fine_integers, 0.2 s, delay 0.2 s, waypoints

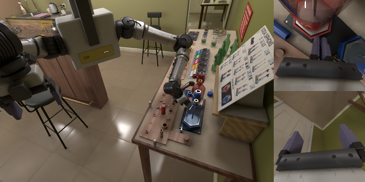R 567 -253 485, 0 0 -100, 0 100 0, 94. L 458 416 51, 21 58 -79, 94 -35 0, 5. Base. Camera 957 -108 751, -71 27 -65, 43 89 -10
56711,-25328,48515,14,31415,10,9400,45804,41567,5131,-21828,-15207,-7547,533,0,0,0

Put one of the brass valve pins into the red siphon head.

56702,-25322,48554,8,31417,15,9400,45642,41205,5335,-21913,-15195,-7417,688,1,2,-1
